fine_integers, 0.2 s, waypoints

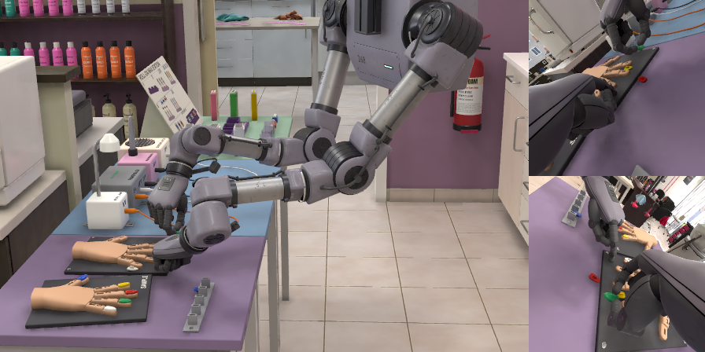R 546 -133 45, 1 2 -100, 75 66 2, 2, tips 15 33 109, 22 55 110, 5 45 63, -12 43 56, -28 40 51. L 584 18 4, 2 -22 -97, -45 87 -21, 0, tips 27 -83 88, 26 -110 121, 5 -41 64, -11 -37 59, -27 -37 55. Base. Camera 1002 1589 739, -36 -89 -30, -92 38 -2
54636,-13263,4468,13013,28573,322,198,1491,3288,10912,2157,5517,11024,500,4455,6307,-1176,4274,5577,-2770,3996,5085,58377,1823,412,7254,-30027,3495,0,2680,-8322,8776,2647,-11019,12105,500,-4061,6354,-1122,-3748,5890,-2692,-3657,5485,0,0,0

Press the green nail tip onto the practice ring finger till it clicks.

54629,-13265,4467,13014,28574,321,0,1595,4000,10602,2058,4730,10536,500,4459,6370,-1154,4193,5638,-2729,3922,5145,58375,1829,357,7254,-30033,3482,0,2692,-8307,8763,2663,-11069,12125,500,-3999,6397,-1109,-3752,5880,-2666,-3664,5476,4,2,-3
